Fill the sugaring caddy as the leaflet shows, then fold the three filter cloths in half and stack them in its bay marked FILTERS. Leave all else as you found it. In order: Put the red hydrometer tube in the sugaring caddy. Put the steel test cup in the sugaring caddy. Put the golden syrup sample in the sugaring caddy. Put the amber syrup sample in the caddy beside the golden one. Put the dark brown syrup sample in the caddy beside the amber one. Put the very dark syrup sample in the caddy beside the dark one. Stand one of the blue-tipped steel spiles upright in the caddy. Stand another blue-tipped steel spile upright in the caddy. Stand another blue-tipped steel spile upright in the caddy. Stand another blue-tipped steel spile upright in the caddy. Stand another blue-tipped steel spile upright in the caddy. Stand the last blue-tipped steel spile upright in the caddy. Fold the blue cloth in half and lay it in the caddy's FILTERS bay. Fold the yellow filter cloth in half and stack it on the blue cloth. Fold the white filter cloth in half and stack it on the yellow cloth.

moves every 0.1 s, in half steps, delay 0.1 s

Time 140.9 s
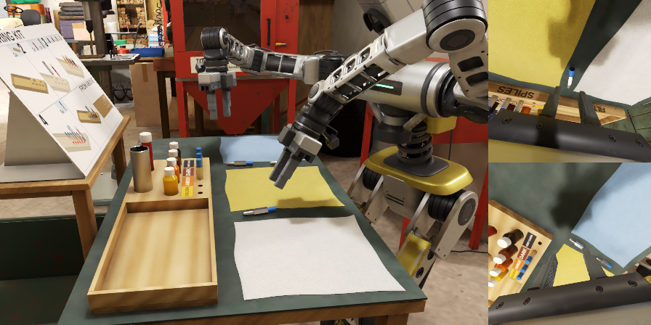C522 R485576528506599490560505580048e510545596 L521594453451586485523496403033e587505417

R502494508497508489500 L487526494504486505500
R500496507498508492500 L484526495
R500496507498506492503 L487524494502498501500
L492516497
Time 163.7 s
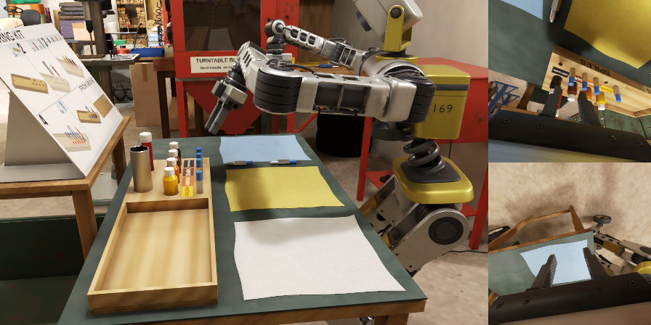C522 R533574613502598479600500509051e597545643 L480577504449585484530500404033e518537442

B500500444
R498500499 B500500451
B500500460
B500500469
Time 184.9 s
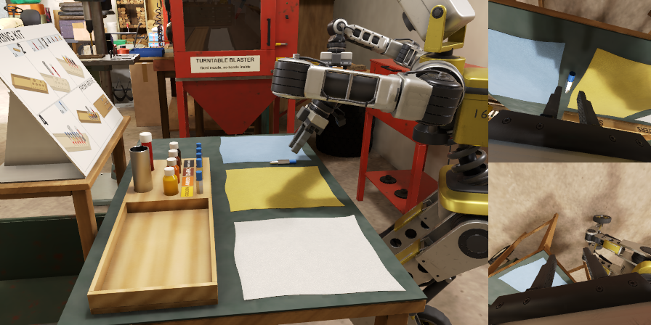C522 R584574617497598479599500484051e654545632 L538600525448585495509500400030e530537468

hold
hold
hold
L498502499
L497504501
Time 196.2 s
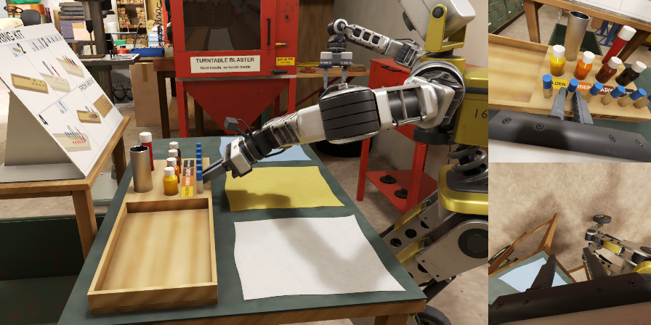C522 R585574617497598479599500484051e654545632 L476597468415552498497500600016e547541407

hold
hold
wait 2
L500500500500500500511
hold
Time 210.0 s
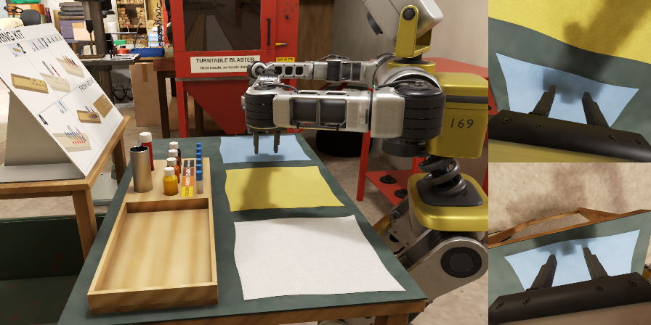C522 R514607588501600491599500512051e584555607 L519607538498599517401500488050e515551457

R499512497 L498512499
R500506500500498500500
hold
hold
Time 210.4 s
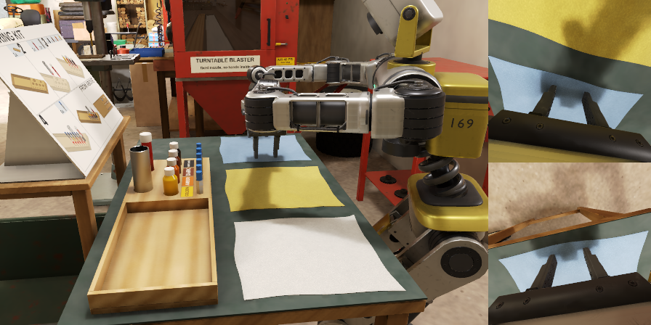C522 R513610588501600491599500513051e584556607 L519610538498599517401500488050e515552457

hold
R500500500 L500500500
R500502500 L500504500
R500506500 L500506500
R500508500 L500508500
R500506500500500500497 L502506501
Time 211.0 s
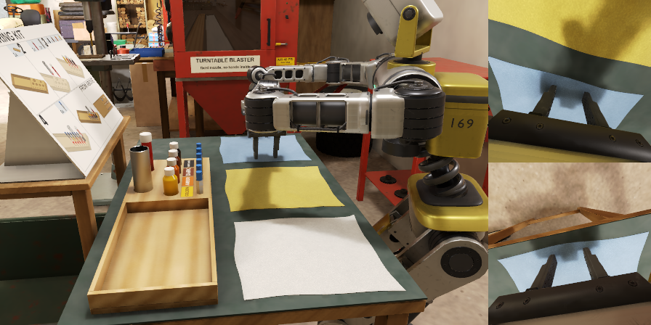C522 R514611588501600491599500513051e584557607 L519611538498599517401500488050e515552457

R500508500500500500509 L500508500
hold
R500506500
R500506500500500500496 L500508500500500500496
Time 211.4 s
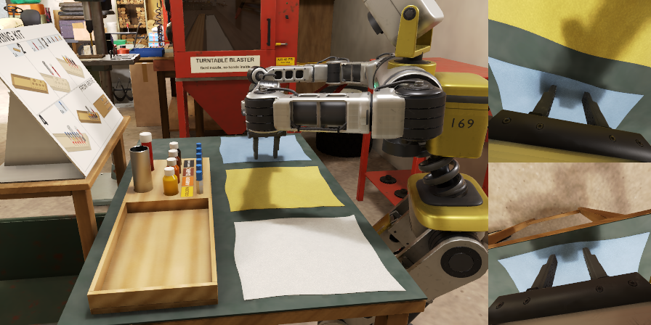C522 R513611588501600491599500513050e584557607 L519611538498598517401500488050e515553457

hold
R500508500500500500497
L500506500500500500497
R500506500
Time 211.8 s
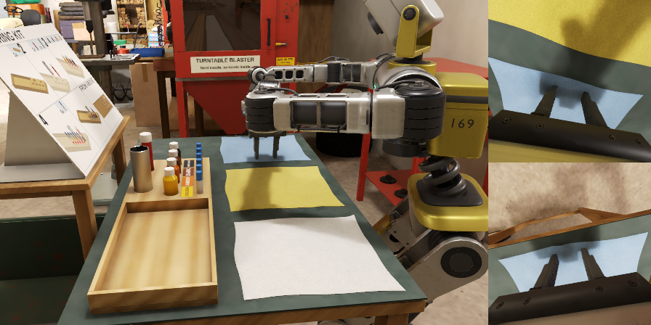C522 R514611588501600492599500513044e584557607 L519611538497598517401500488047e515553457

hold
R498506499498500499497 L500508500498500499497
hold
R498506499500500500500 L498506499500498500497
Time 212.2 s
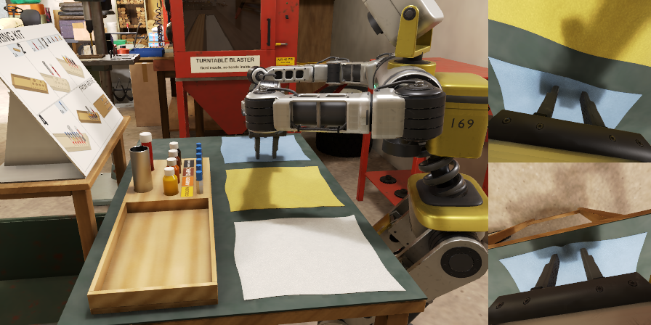C522 R514611588501600492599500513041e584557607 L519611538497598518401500488041e515553457

R500506500500500500497
L500508500
L500508500498500499500
R500508500500500500497 L500508500498500499496
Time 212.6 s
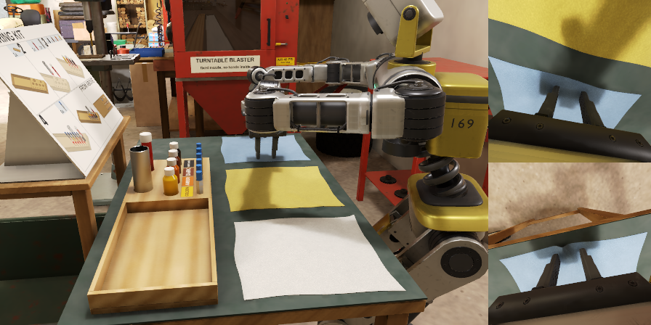C522 R514611588501600492599500513038e583557607 L519611538497598518401500487039e515553457

hold
hold
hold
R500506500498500499495 L500506500500500500495
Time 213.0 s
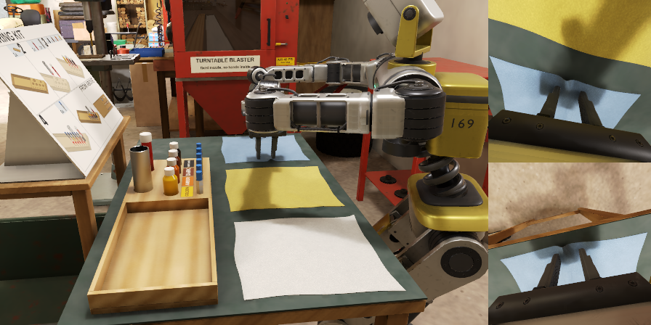C522 R514611588501600492599500513036e584557607 L519611538498598517401500487036e515553457

hold
R500508500500500500497 L500508500500500500497
hold
R500508500500500500497 L498508499498500499497
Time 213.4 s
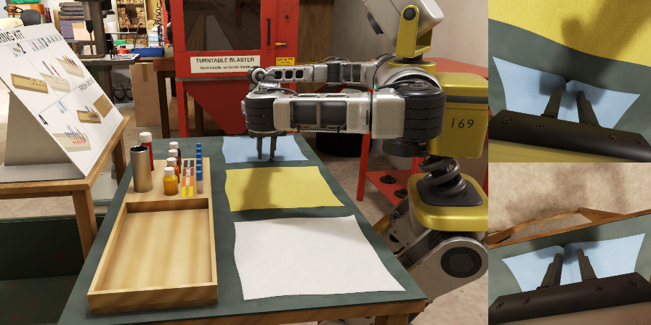C522 R514611588501600492599500513029e584557607 L519611538497598518401500487029e515553457

hold
R500508500498500499497 L498506499500500500497
hold
R500508500500500500496 L498508499500500500497
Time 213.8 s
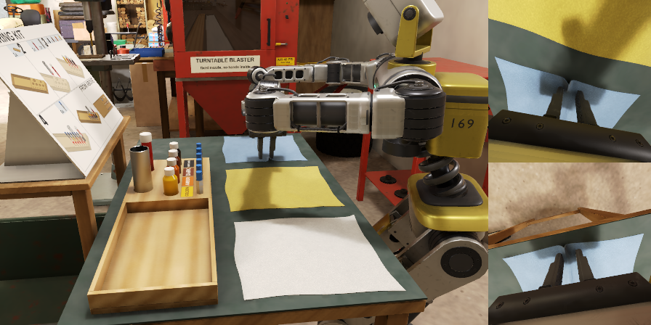C522 R514611588501600492599500513024e584557607 L519611538498598518401500488024e515553457

hold
L498508499498500499497
hold
R500508500498500499495 L499508497498500499496
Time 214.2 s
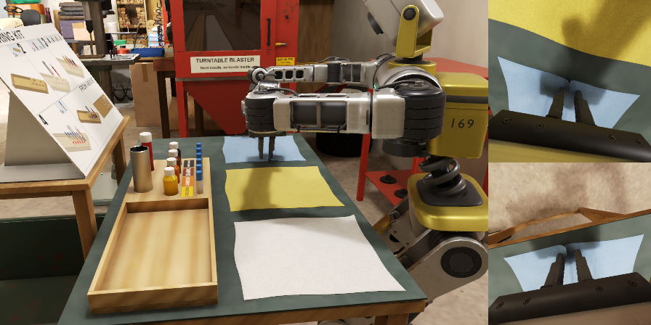C522 R514611588501600492599500513021e584557607 L519611538498598518401500488019e515553457

hold
R500508500501500498497
hold
R502508501500500500497 L501508498498500499494
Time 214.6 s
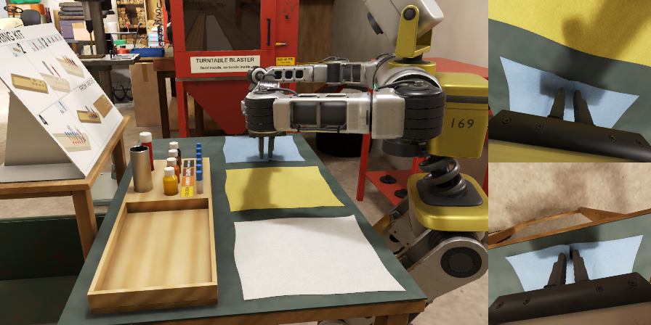C522 R513611588501600492599500512014e583557607 L519611538498598518401500488016e515553457

hold
R502508501499500497497
hold
R503510502501500498497 L499506497500500500497
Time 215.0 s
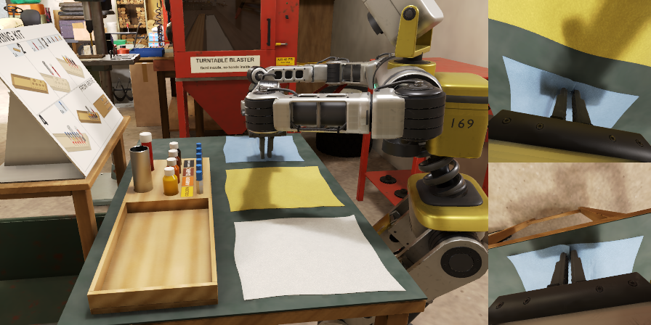C522 R513611587501600491599500512007e583557607 L519611538498598518401500488011e515553457

L499508497500500500497
R503508502501500498505 L498508499497500501497
hold
R503510502499500497495
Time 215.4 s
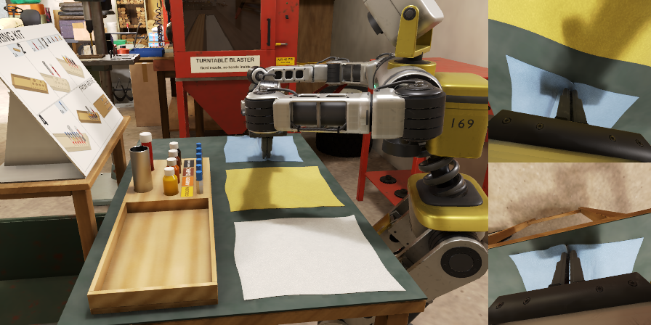C522 R513611587500600491599501512005e584557607 L519611538498598518401500488002e515553457

L497506498
hold
R503508502501500498500 L497508498500498500500
hold
R502510501
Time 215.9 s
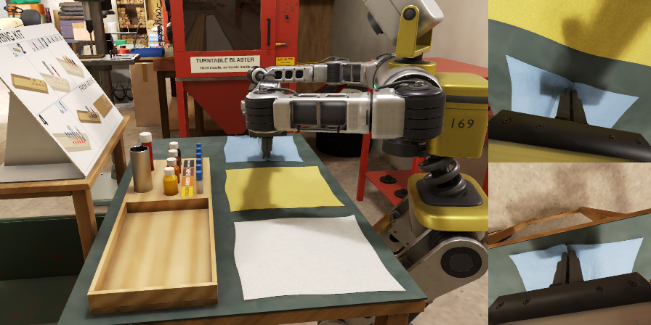C522 R513611587500600491599501513003e584557607 L519611538498598518401500488002e515553457

hold
hold
hold
R503508502
hold
hold
R502510501 L497506498
hold
L497508498
hold
R503508502
hold
hold
R502510501
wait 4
R503508502
hold
hold
R502510501
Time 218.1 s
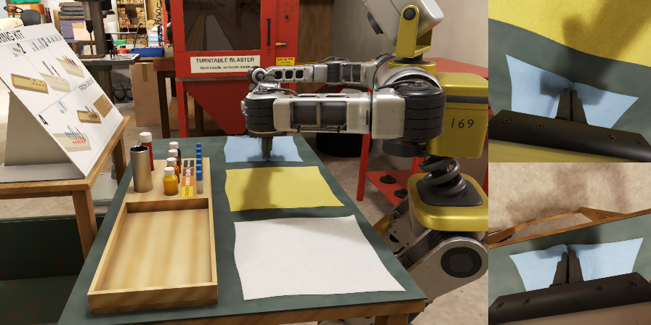C522 R513611587500600491599501512003e584557607 L519611538498598518401500487002e515553457

hold
hold
hold
R503508502
hold
hold
R502510501
hold
hold
hold
hold
R503508502
hold
hold
R502510501
hold
hold
hold
hold
R503508502
hold
hold
R502510501
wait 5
R503506502 L497506498
R503504502 L497502498
R502500501 L497498498
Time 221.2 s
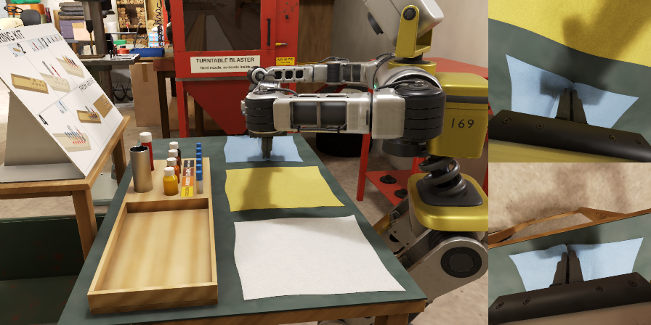C522 R513611587500600491599501512003e584557607 L519611538498598518401500487002e515553457

R502494501 L498492499
R501486503 L499484497
R501480503 L501480498
R502480501 L500480500
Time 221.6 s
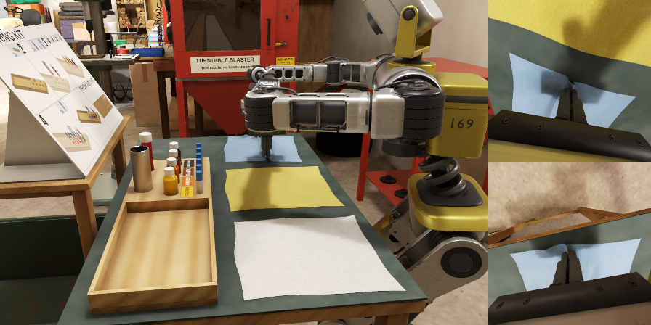C522 R513609588501600491599500512003e583556607 L519609538498598518401500487002e515552456

R500480500 L500482500497502501500
R499482502 L501484498
R499486502 L501486498
R499492502501500498500 L501490498
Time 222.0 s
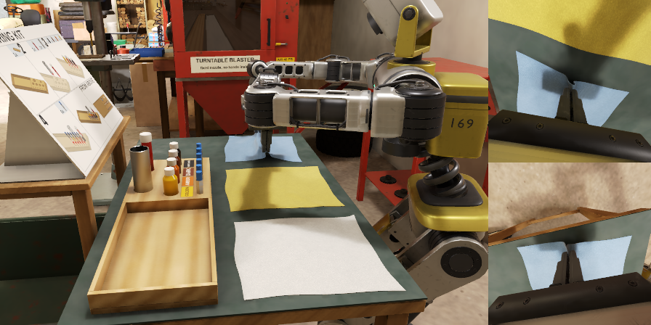C522 R513606588501600491599500512003e583555607 L519605538498599517401500488002e515549457

R499494502 L498494499
hold
hold
hold
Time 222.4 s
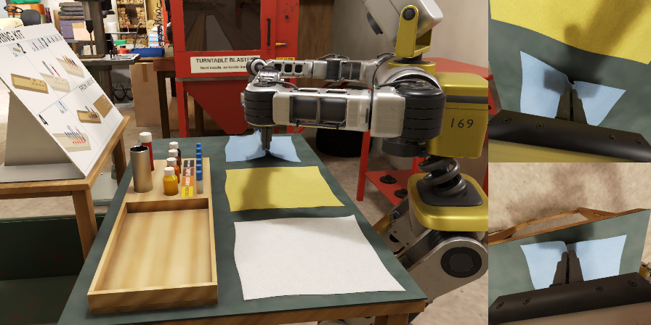C522 R513604588502600491599499512003e583554607 L519603538498599517401500488002e515549457

hold
R502498501 L501498498
R502494501 L501494498
R500488500 L501488498
R500484500 L500484500
R500476500 L500476500
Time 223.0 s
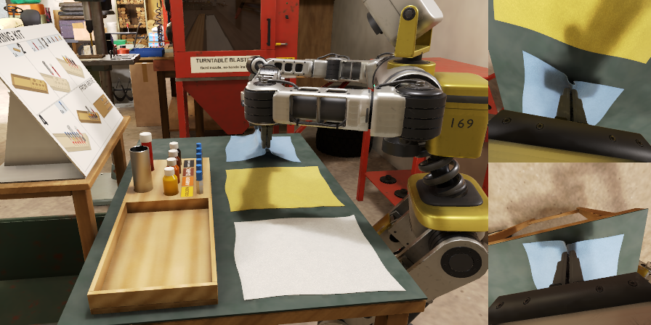C522 R513602588502600491599499512003e583554607 L519601538498599517401500488002e515548457

R499470502 L500470500
R499464502 L501466498
R500462500 L501464498
R500460500 L500460500
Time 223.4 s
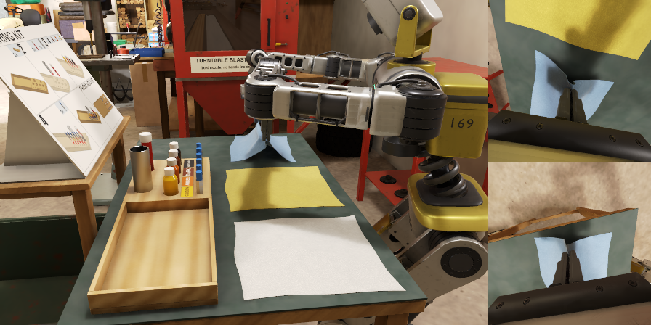C522 R513596588502600491599499512003e582552607 L519596538498599517401500488002e515545457

R502462501 L500460500
R502462501 L500462500
R500462500 L500462500
R499460502 L501462498
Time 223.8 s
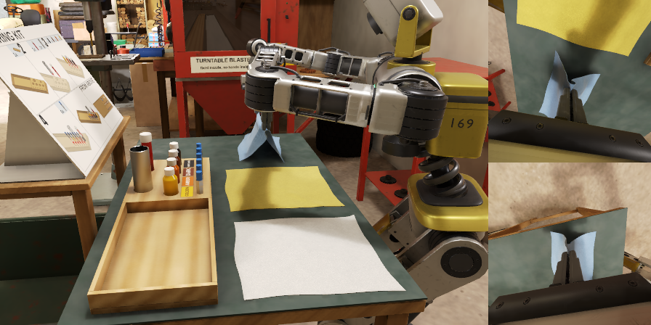C522 R514588588502600491599499512003e582549607 L519587538497599517401500488002e515540457

R500460500 L501460498501498498500
R500460500499498502500 L500460500
R500462500e498476499 L498462499e503488499
R499464502500500500500e498470499 L500466500e504484505
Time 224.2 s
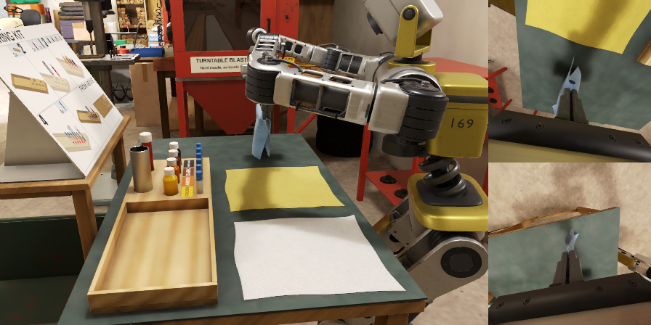C522 R514578588501600491599500513003e580547606 L519578538498598517401500487002e516536457

R500468500e497476498 L500470500e505480503
R500474500e501482498 L500474500
R502480501e497486498 L500480500
R499486502e503486499 L501486498
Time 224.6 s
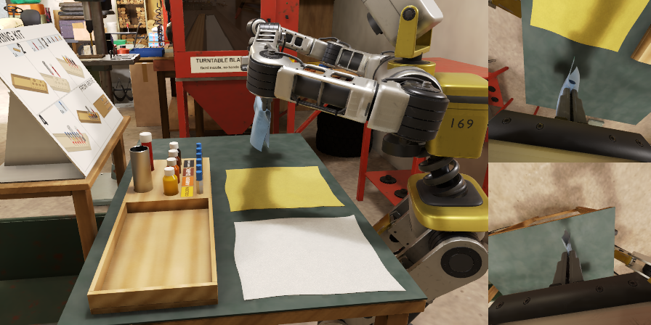C522 R514572588501600491599500513003e580541606 L519572538498598517401500487002e516533458

R500492500e504490500 L501490498
Re504494500 L498496499
hold
hold
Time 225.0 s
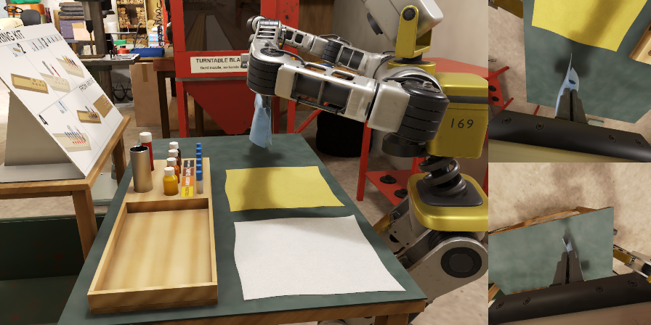C522 R514570588501600491599500513003e580539606 L519570538498598517401500487002e517532458

hold
hold
hold
hold
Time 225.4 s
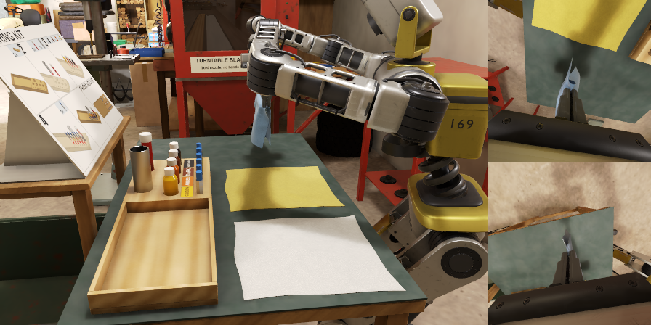C522 R514570588501600491599500513003e580539606 L519570538498598517401500487002e517532458

hold
hold
hold
hold
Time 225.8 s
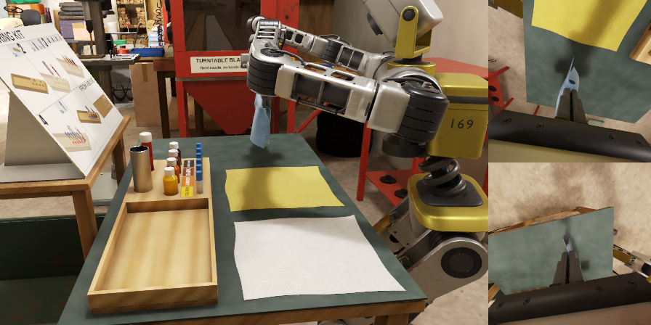C522 R514570588501600491599500513003e580539606 L519570538498598517401500487002e517532458

hold
hold
hold
hold
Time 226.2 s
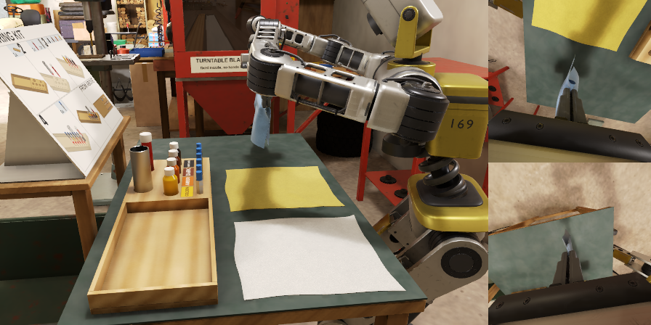C522 R514570588501600491599500513003e580539606 L519570538498598517401500487002e517532458

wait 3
B500500507
B500500520
R498500499 L499500497 B500500535
R497500498 B500500547
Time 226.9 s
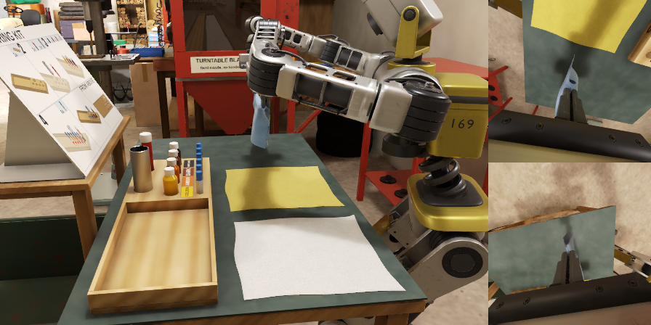C522 R511570585501600491599500515003e577539605 L517570536498598517401500484002e517532456

L499500497 B500500558
B500500567
L499500497 B500500572
R498500499 B500500573
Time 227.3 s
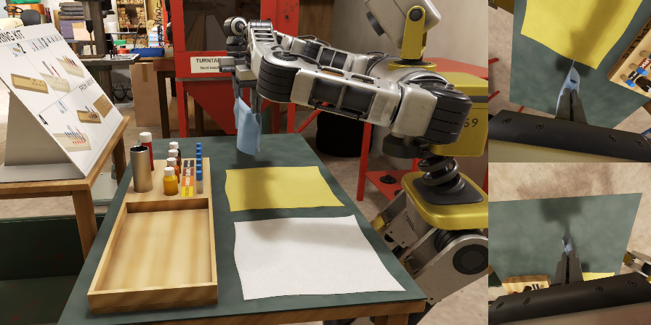C522 R495570567503600491595500532003e556539598 L510570519495598517405500468002e523532441

B500500572
B500500567
B500500559
R501500503 B500500548
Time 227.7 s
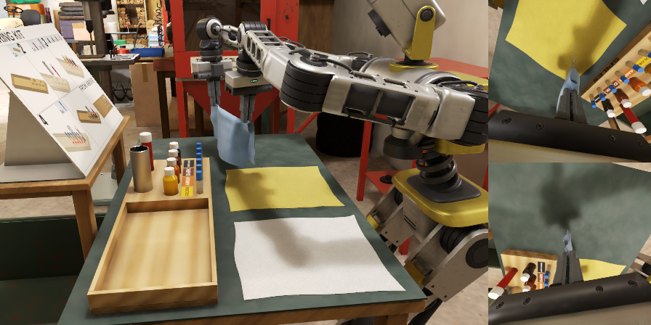C522 R479570540505600492586500551003e533539583 L504570497491598515414501449002e533532423

B500500535
R501500503 L502500501 B500500520
L501500503
R501500506
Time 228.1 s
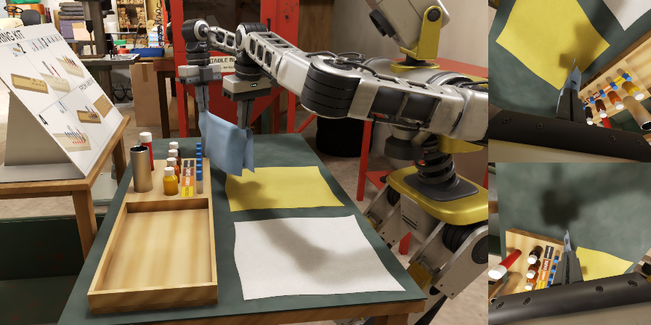C522 R473570526506600493580500560003e522539574 L503570485490598514420501440002e540532415

hold
hold
hold
R500500500 L500500500
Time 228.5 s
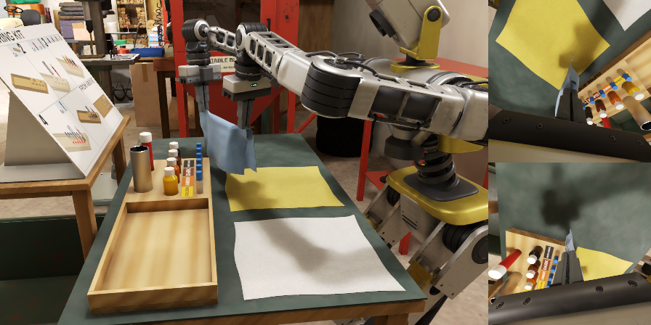C522 R474570526506600493580500560003e522539575 L503570486490598514420500440002e540532415

hold
hold
hold
hold
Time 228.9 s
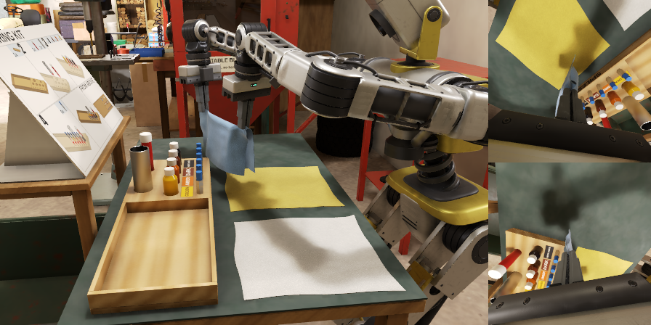C522 R474571526506600493580500560003e522539575 L503570486490598514420500440002e540532415

hold
hold
hold
hold
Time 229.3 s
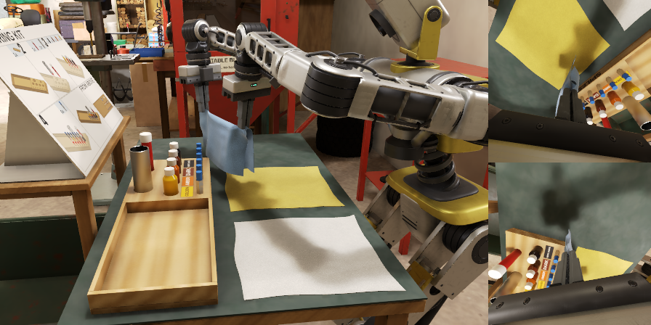C522 R474571526506600493580500560003e522539575 L503570486490598514420500440002e540532415

hold
hold
hold
hold
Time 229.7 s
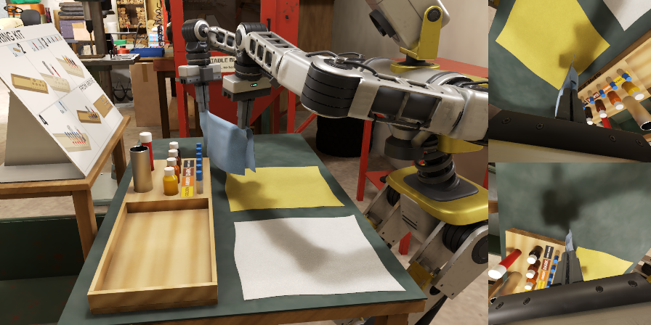C522 R474570526506600493580500560003e522539575 L503570486490598514420500440002e540532415

hold
hold
hold
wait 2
R502500497500502500500 L500500496500502500500
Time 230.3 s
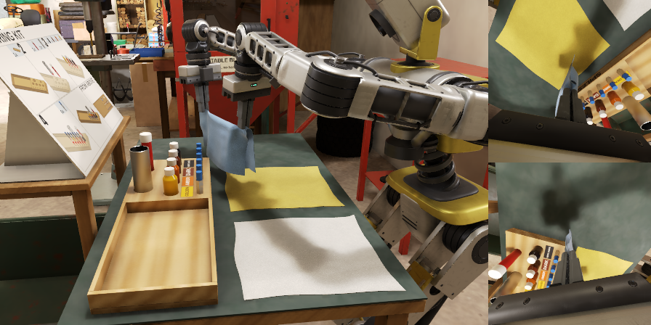C522 R474570526506600493580500560003e522539575 L503570486490598514420500440002e540532415

R506498494 L504498490
R512496489499506502500 L505496480499506502500
R518496483499508502500 L506496471499508502500
R524494473499510502500 L509494463499510502500
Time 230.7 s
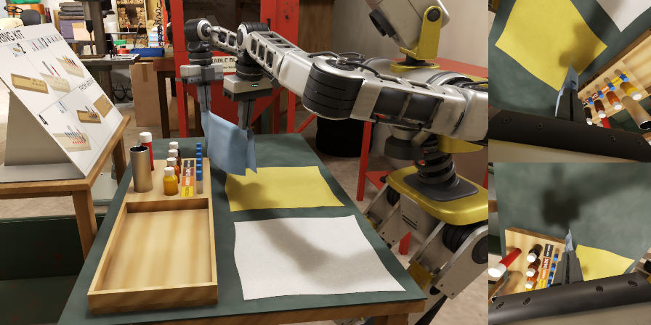C522 R475570524505600492582501557003e523539575 L503570483489598514418499442002e541532413

R530494467499514502500 L510494454499514502500
R536492461498516503500 L512492446499516502500
R538490458498518503500 L513490442496518502500
R539490453499518502500 L512490439496518502500
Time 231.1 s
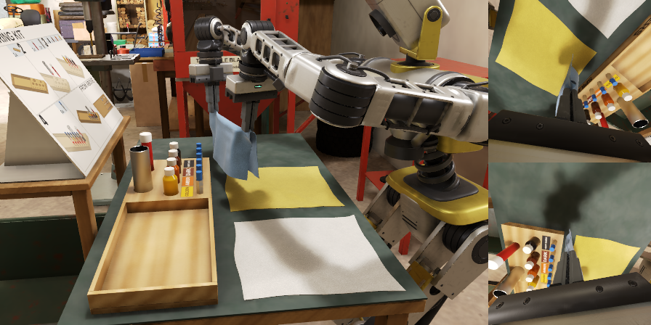C522 R482569517502600490587503549003e523539576 L506568473489598515413498451002e543532404

R538492451499518502500 L511492436498516503500
R534494448500516504500 L510494435498516503500
R530494444499516506500 L508494434498516503500
R528494440497514505500 L506496430498514503500
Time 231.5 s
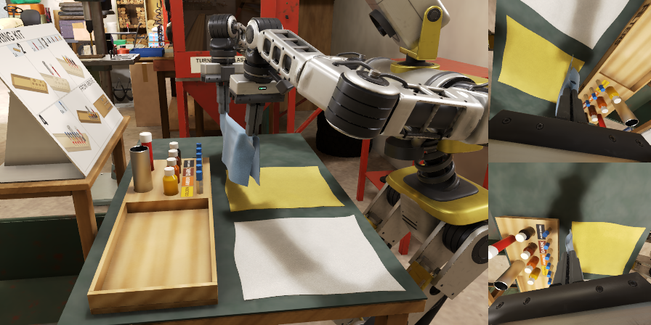C522 R490567506498599490592506538003e521538573 L508566459488598515407494463002e547533392

R524496435497512505500 L503498427497512505500
R521498433499512506500e479484458 L503498427497510505500
R519498432499512506500e479480454 L502496426497510505500
R520498430499512506500 L503496424497512505500
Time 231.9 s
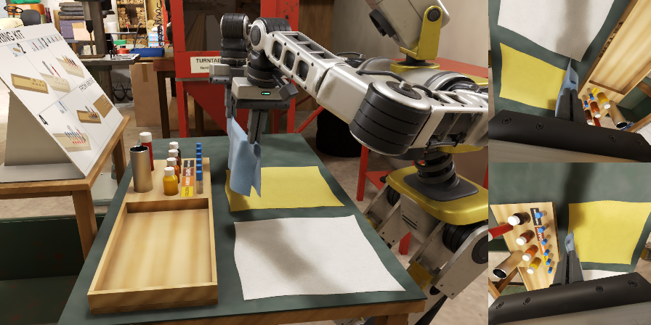C522 R495566492493599488595510529003e517535566 L509566444486598515405490471002e554535380

R520498430499512506500 L501498423496512507500
R518498429500512507500 L500498425496510507500
R514498429500510507500 L497498425499510506500
R509498428499510509500 L494500426497508508500
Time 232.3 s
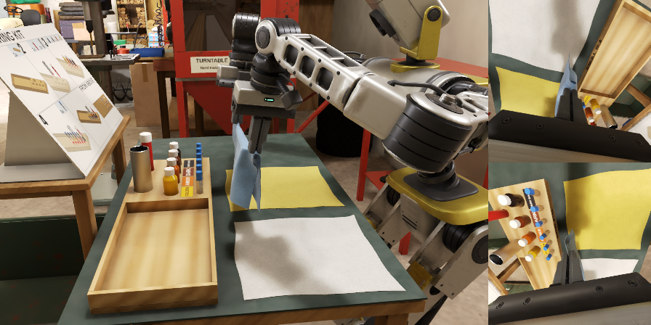C522 R499566477487599488597515521003e513532554 L509565428482597514403485479002e562537370

R502500428498508511500 L490500425496506510500
R496500427498506511500 L487498426496506510500
R492500426498506511500 L484498424498504511500
R486500428497504512500 L481500425497504512500
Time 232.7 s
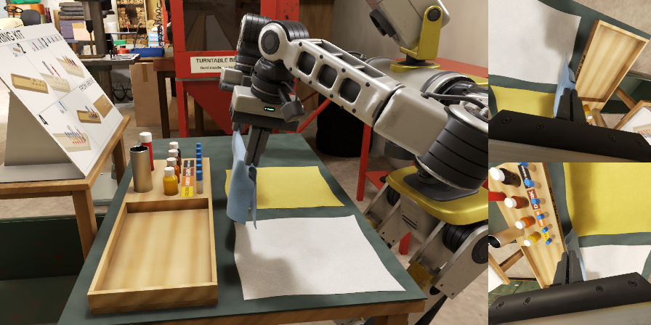C522 R499565461480597488596522516003e510529540 L507565412476596514404478485002e571539363

R481500429499504513500 L477500427497502512500
R475500435499504513500 L473500434497502512500
R470502442499502513500 L467500439497502512500
R461502452499502513500 L460500451497502512500
